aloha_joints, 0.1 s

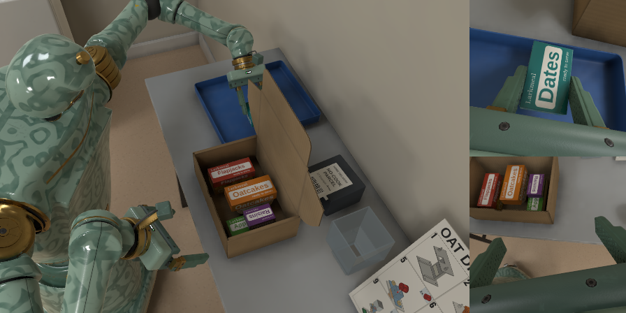R joints 84 57 -30 142 -125 106 -1, 445 -161 244, 49 50 -72, 72 -70 0, 110. L joints 122 87 -118 101 -63 60 -85, 518 376 65, 34 -65 -68, -89 -46 0, 50. Torso joints 175. Base. Camera 604 -543 1005, -10 61 -79, 99 16 0
[2.134, 1.519, -2.060, 1.764, -1.101, 1.052, -1.485, 0.46, 1.460, 0.990, -0.527, 2.474, -2.183, 1.858, -0.020, 1.00, 0.175, 0.000, 0.000, 0.000]

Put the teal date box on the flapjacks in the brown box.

[2.200, 1.602, -1.970, 1.872, -1.224, 1.174, -1.368, 0.42, 1.459, 0.991, -0.527, 2.475, -2.183, 1.858, -0.019, 1.00, 0.175, 0.000, 0.000, 0.000]
